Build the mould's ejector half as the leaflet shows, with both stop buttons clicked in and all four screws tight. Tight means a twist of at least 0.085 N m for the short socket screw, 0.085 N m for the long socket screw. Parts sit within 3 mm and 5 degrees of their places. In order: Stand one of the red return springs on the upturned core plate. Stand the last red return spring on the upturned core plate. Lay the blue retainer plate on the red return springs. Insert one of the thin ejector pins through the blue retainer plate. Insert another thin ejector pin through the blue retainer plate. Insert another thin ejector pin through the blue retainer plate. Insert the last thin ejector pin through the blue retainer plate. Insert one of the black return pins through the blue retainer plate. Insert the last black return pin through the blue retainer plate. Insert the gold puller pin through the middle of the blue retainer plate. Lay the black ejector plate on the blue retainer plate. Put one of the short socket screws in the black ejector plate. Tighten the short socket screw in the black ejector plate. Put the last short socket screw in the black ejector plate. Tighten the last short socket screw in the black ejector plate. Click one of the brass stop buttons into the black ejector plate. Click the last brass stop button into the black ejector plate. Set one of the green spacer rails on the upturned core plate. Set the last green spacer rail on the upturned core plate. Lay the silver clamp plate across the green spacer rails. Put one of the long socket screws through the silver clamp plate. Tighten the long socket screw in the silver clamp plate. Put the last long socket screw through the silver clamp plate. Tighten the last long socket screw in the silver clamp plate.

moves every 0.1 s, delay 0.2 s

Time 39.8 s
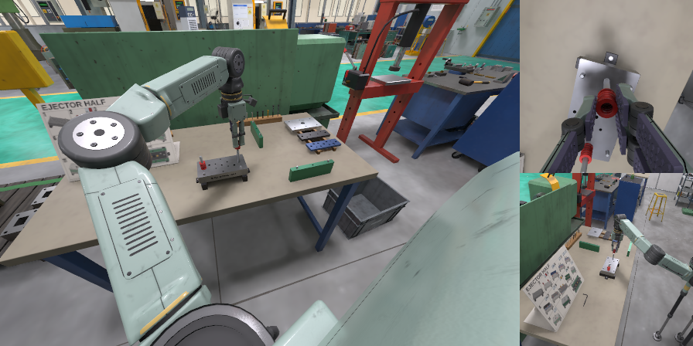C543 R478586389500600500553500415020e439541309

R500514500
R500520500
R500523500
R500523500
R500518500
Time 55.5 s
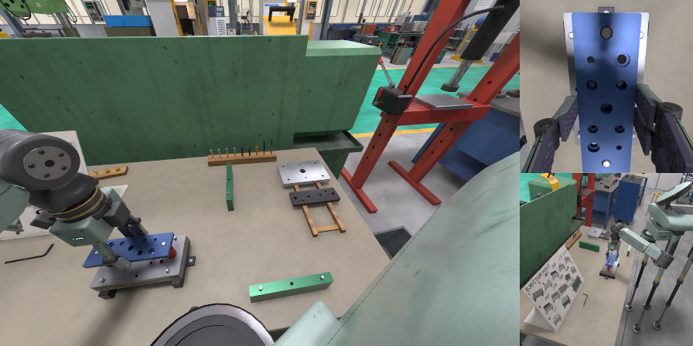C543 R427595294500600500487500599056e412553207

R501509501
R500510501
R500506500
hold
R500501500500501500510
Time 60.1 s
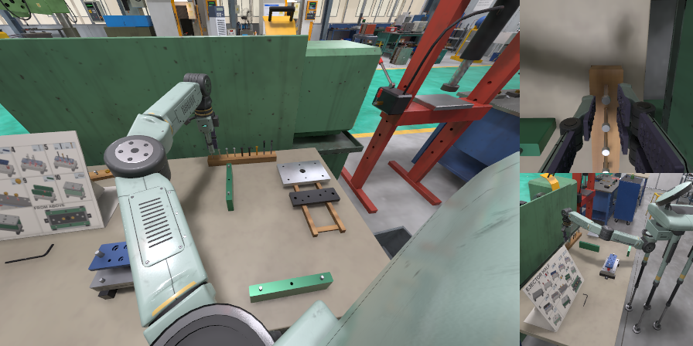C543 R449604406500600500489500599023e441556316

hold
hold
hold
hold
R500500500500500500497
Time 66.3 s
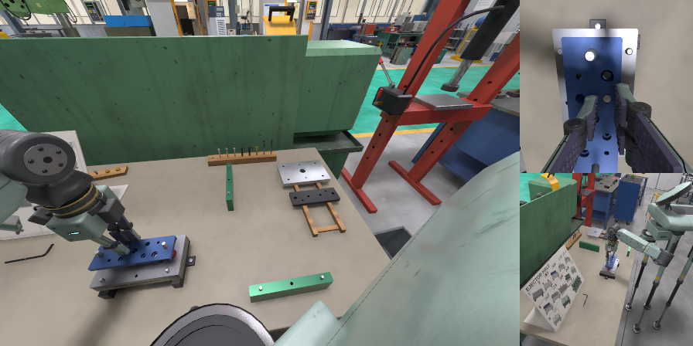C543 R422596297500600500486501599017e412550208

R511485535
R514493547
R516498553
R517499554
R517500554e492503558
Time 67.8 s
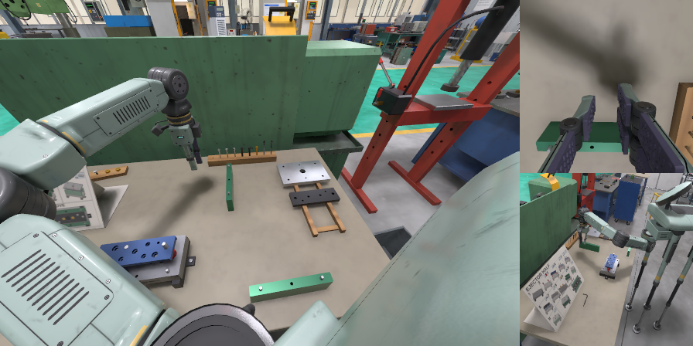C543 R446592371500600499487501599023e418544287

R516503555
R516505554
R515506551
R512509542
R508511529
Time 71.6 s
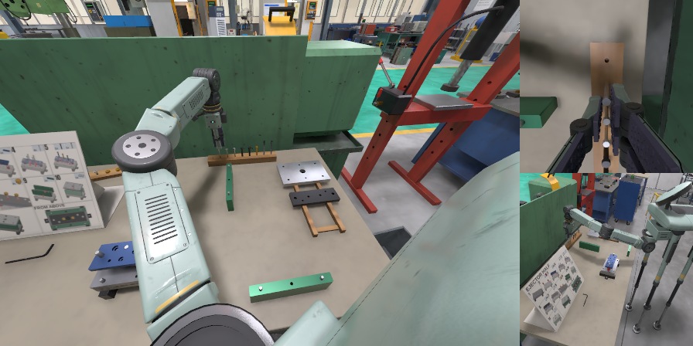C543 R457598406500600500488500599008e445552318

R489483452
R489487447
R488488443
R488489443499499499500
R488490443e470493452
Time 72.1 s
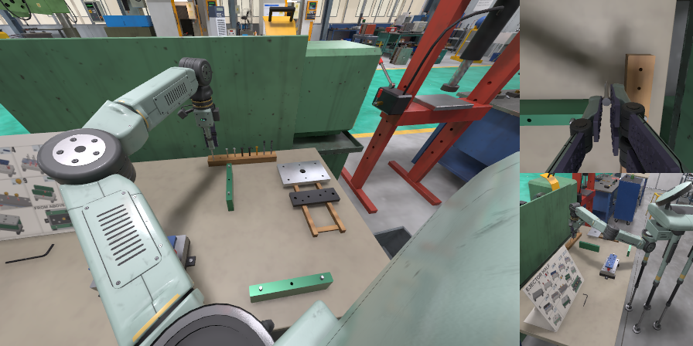C543 R452590386499600501488499599008e426543297

R489491443e472502454
R488491444e476502453
R488491444e480499451
R488490442e484496448
R488490443499499500500e487499448
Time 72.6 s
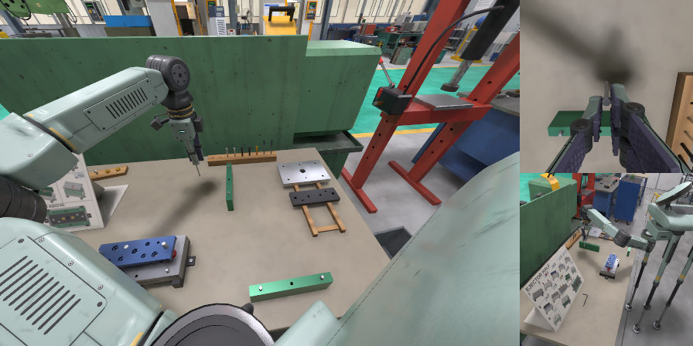C543 R446585356500600501487499599008e412541271

R488491443
R488491444
R488491444
R488491442e502500442
R488493443
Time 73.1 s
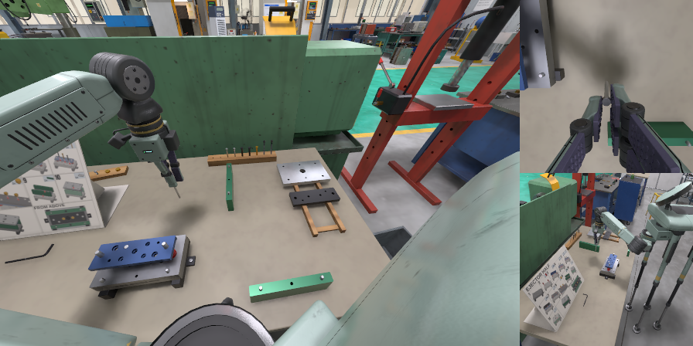C543 R440580327499600501486499599008e407542242

R489495445
R491500455
R493505469
R497505483
R499502494
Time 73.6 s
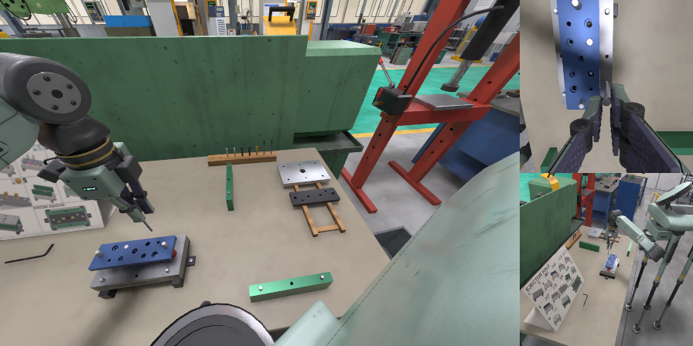C543 R435578301499600501486499599008e410546218

hold
R500500500499499500500
R500500500
hold
R500501500
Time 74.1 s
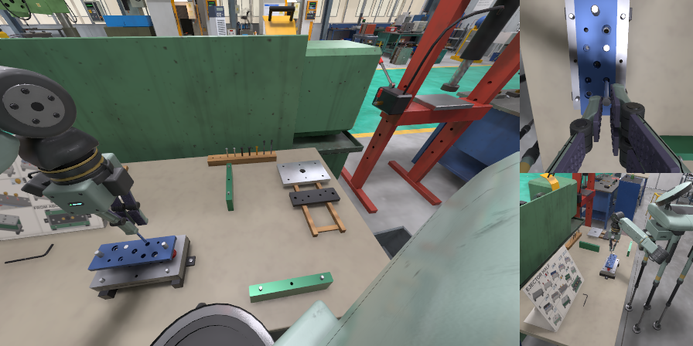C543 R434579298500600500485500599008e410547216

R499505500500501499500
R499510500
R500512500
R500510500
R500506500
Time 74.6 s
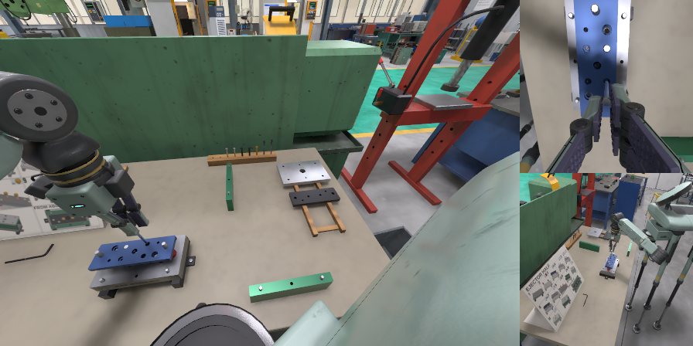C543 R434581298501600500486500599008e410549216

hold
hold
hold
R500506500e503495497
R500513500e506491493
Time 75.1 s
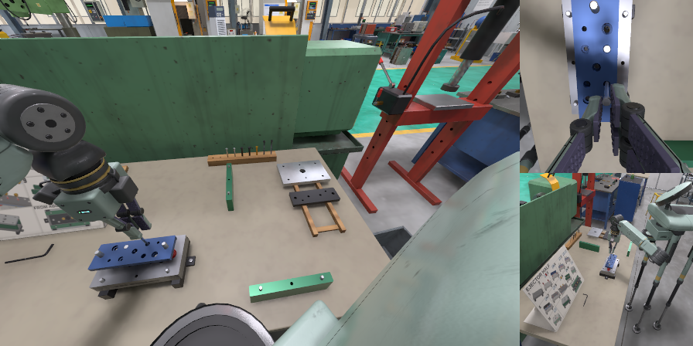C543 R434583298500600500486500599008e409549216

R500516500e505494493
R500516500
R500516500
R500516500
R500515500
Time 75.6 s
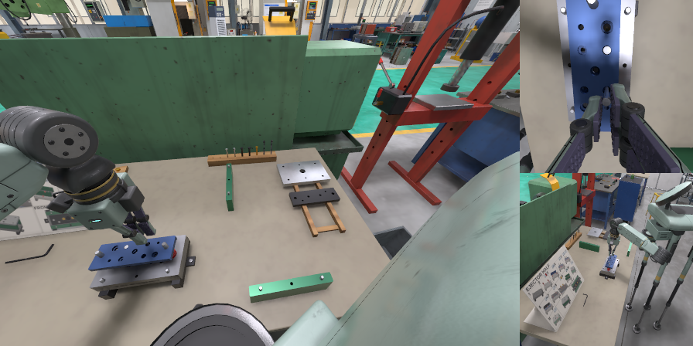C543 R434591298500600500486500599008e411548213

R500512500
R500507500
R500502500500500500509
R500500500
hold
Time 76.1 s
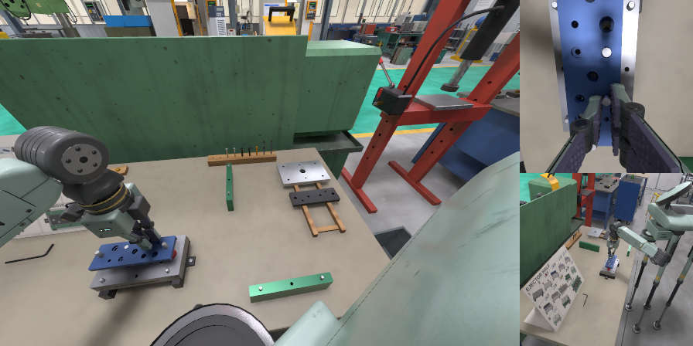C543 R434596298500600500486500599008e410550213

hold
hold
hold
R503492508
R505484518500500500506
R509486534
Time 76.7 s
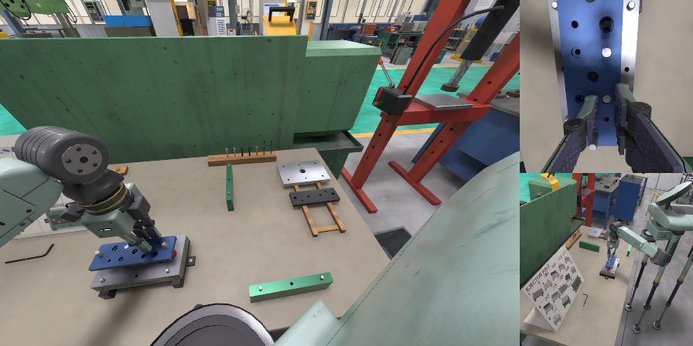C543 R434596299501600500486500599017e410550214

R513493546
R515498552e495487557
R516499555e496493560
R515500554e495507562
R515501554e498509561
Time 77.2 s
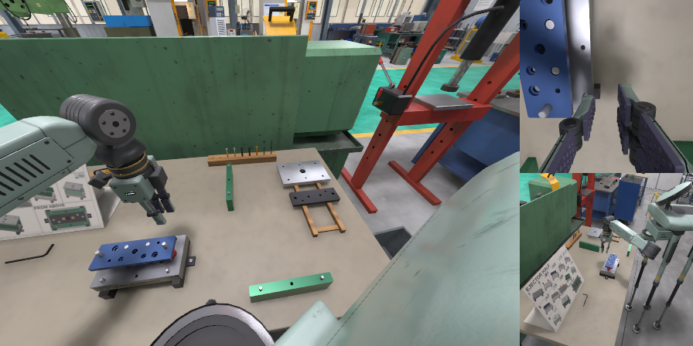C543 R440591319501600499486501599023e408542239

R515503554501501500500e505503557
R515502554e511498554
R515502553e514499552
R515501554e517501551
R515501554e520501549
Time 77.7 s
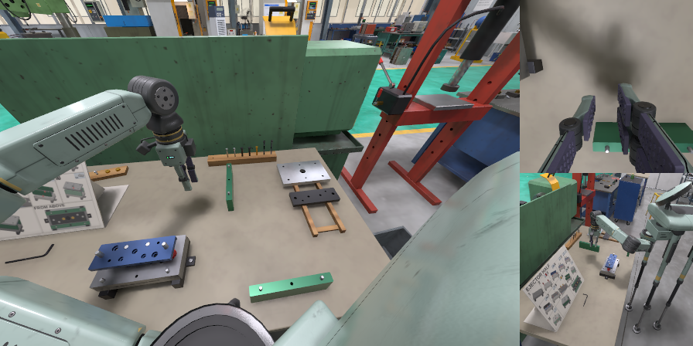C543 R448592347501600499487501599023e411543270

R515502554e523503548
R515502554e526505549
R514502553501500501500
R514502554
R515503554
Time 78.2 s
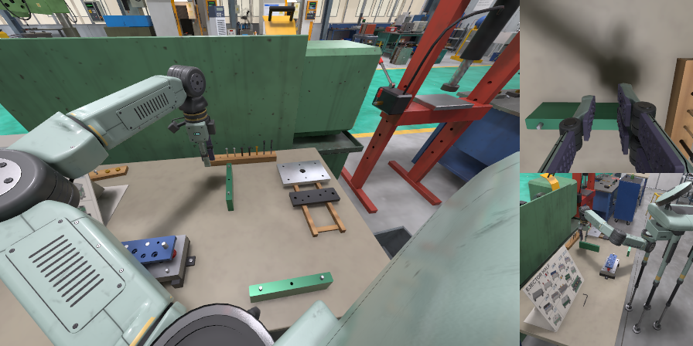C543 R456592375501600499487501599023e424545296

R515505553
R514507552
R510510541
R507512529
R503508514
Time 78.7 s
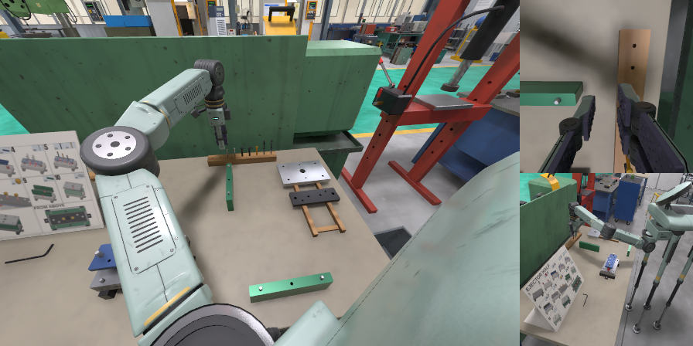C543 R464594402501600499487502599023e446551318

hold
hold
hold
R499509501501501500500
R500517500
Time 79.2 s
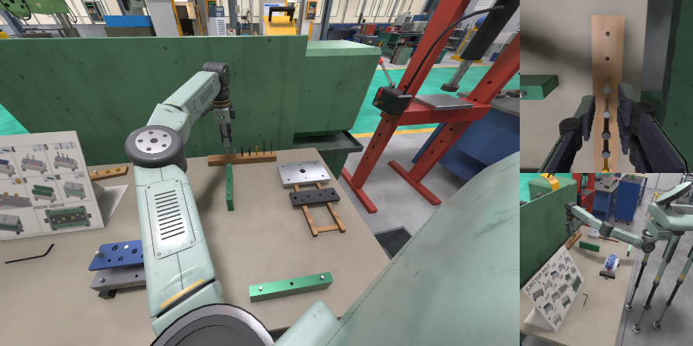C543 R465597407500600499487501599023e449552320

R500519500501501500500
R500514500
R500508499
hold
hold
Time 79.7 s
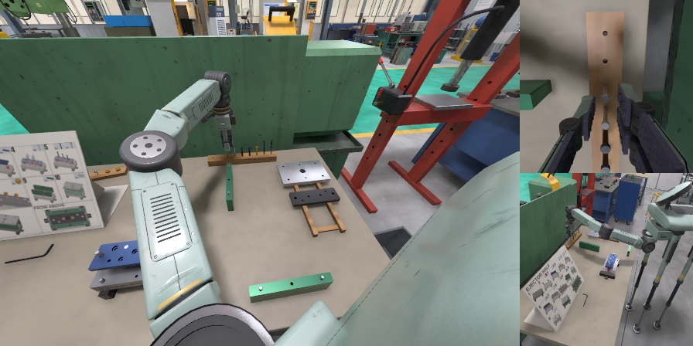C543 R465604407500600501489499599023e446555319

hold
R500500501500500500484
hold
hold
hold
hold
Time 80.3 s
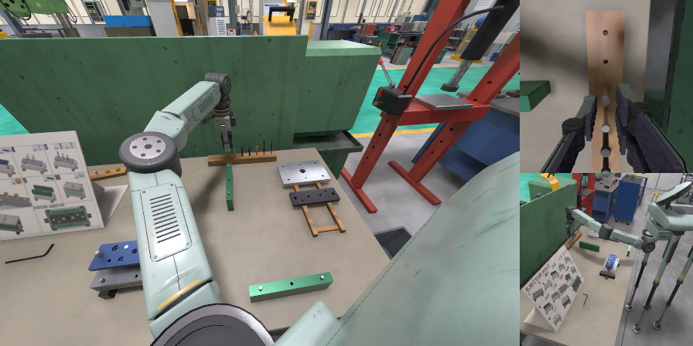C543 R465604408500600501489499599012e446555319

hold
R500500500500500500497
hold
hold
hold
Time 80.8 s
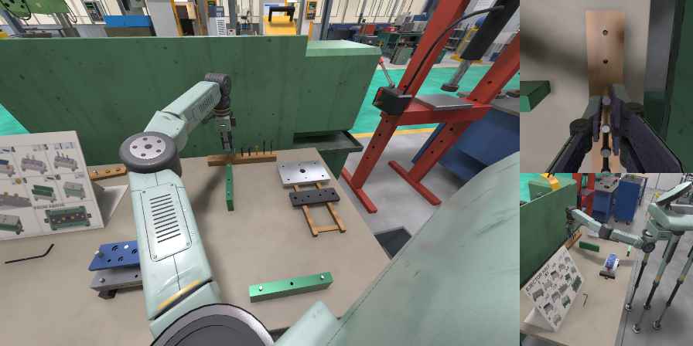C543 R465604408500600501489499599008e446555319

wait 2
R500493500
R500486500
R500481500
R499481497
R496480488
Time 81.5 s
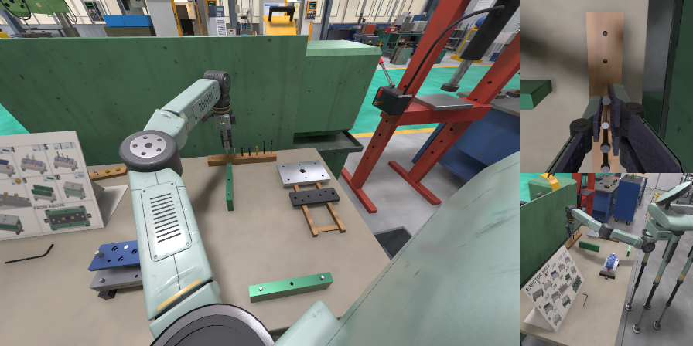C543 R465601408500600501489499599008e448553320

R491480475e478482480
R486484462
R482489453
R481492449499499500500
R481492448
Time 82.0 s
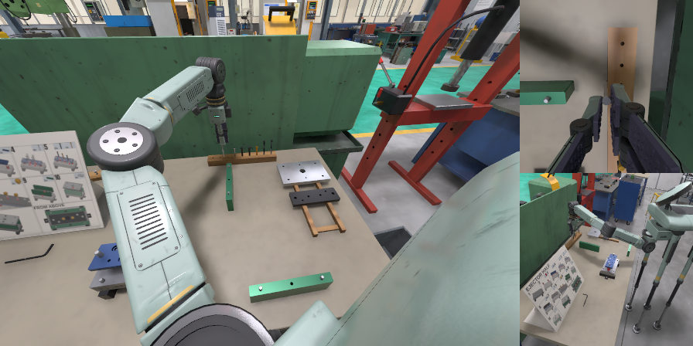C543 R461591396499600502489498599008e435545307

R482492447
R482492447e468499455
R481492447499499499500e469507456
R481492449e474506456
R482492448e479501453
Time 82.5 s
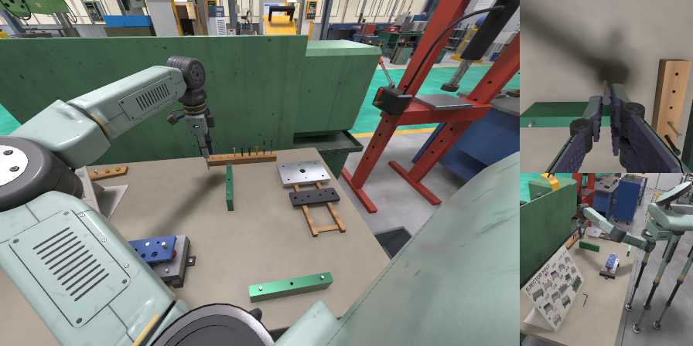C543 R451587369499600502488498599008e417542283

R482492447
R482492448
R481492448
R481492448499499499500
R481492448
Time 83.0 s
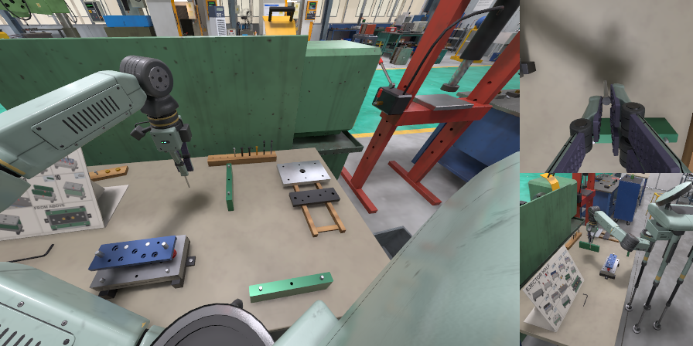C543 R442583342499600502487498599008e408542256

R481492447e499501445
R481492448
R482492448499499500500
R482492448
R481492448e512507448
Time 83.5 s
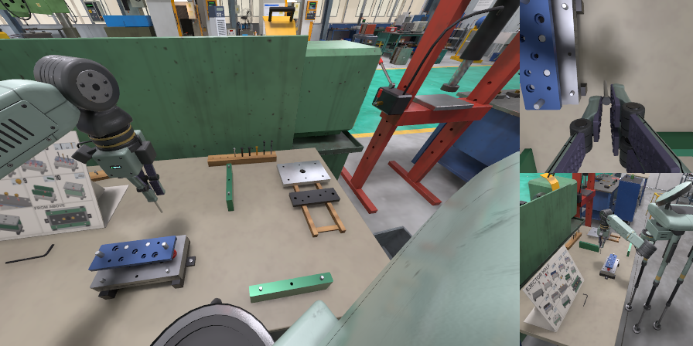C543 R432579315500600502486498599008e408544228

R482493450e519500447
R486501461e521496455
R491508474e514500470
R496509488e506503486
hold
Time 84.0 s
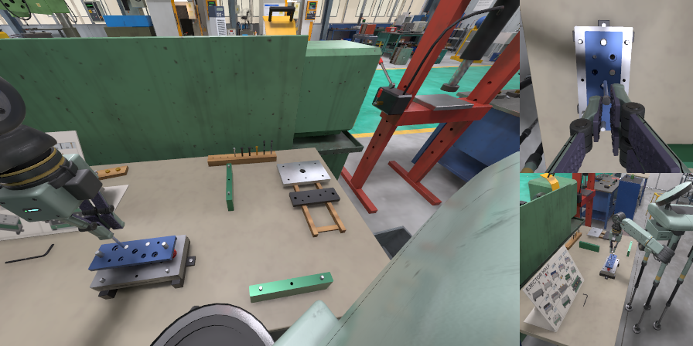C543 R424577292500600502485498599008e416545205

hold
hold
R499505500
R499510500501500500500
R499512500
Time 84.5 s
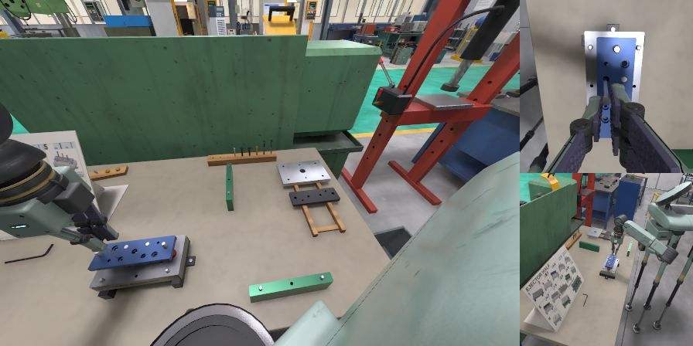C543 R424578290500600501485499599008e416546204

R499510500
R500506500
hold
hold
R500506500
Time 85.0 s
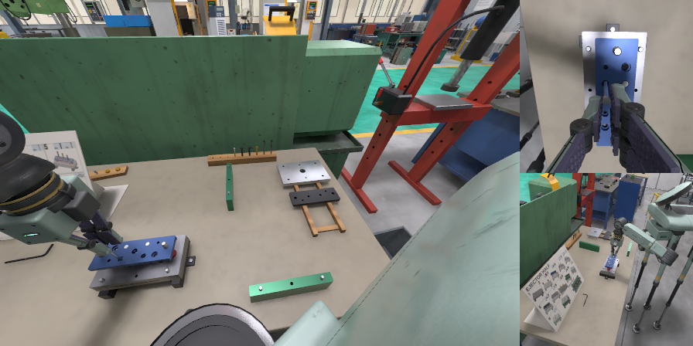C543 R423583290500600502485498599008e416548202

R500513500
R500517500
R500516500
R500517500
R499516500
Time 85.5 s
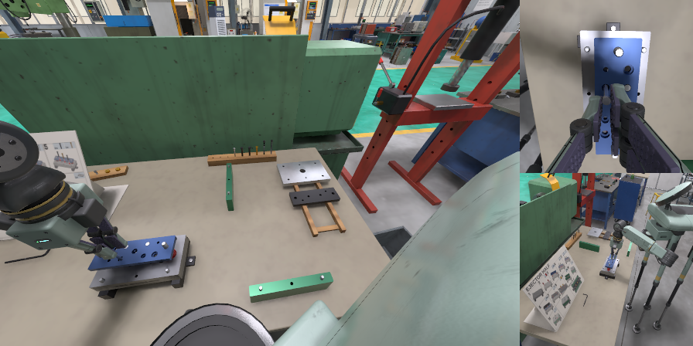C543 R423589290500600502485498599008e415551202

R500515500
R500512500
R500507500
R500503500500500500509
R500500500
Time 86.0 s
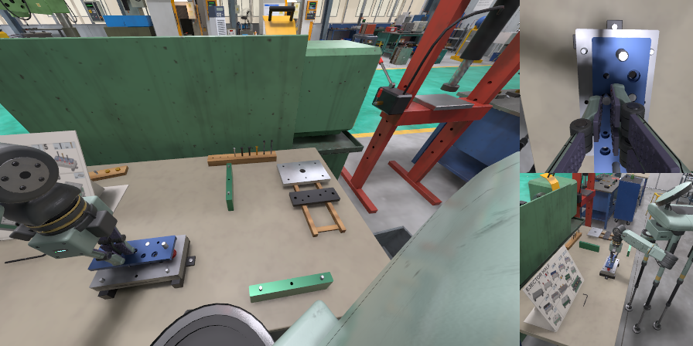C543 R423596290500600502485498599008e414554201

hold
hold
hold
hold
hold
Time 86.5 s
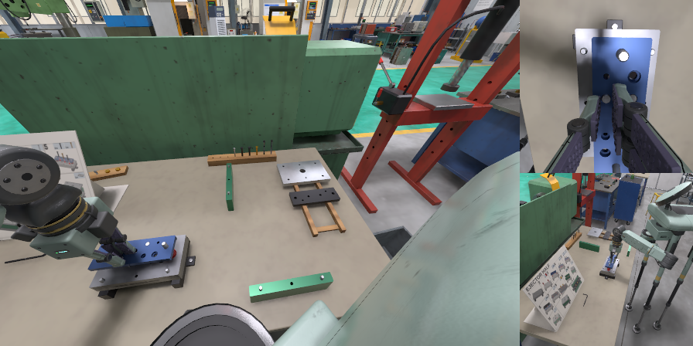C543 R423596290500600502485498599017e414554201

hold
R503492508
R508485518500500500506
R515486534
R519492546e486482549
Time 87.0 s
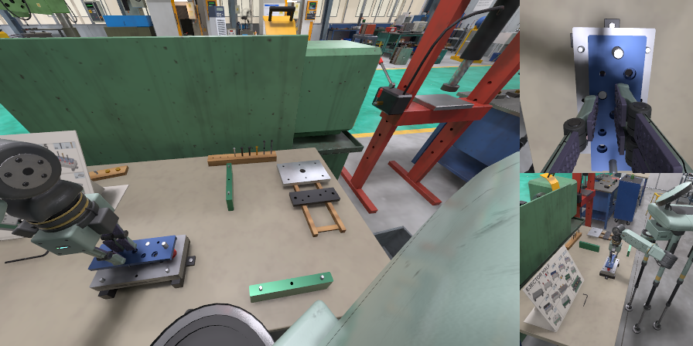C543 R425593293500600502485498599018e413551205

R522497553
R522500552
R522501552e493489558
R522501553501501500500e491504563
R522502554e494508563
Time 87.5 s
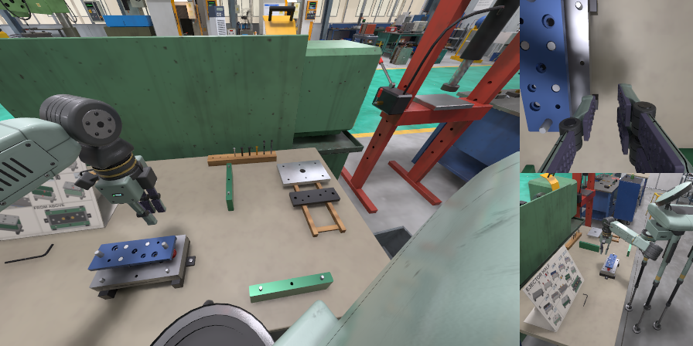C543 R435591319500600501485499599023e408542233

R522502553e502502561
R522501552500500500500
R522501553
R522502554
R522502553
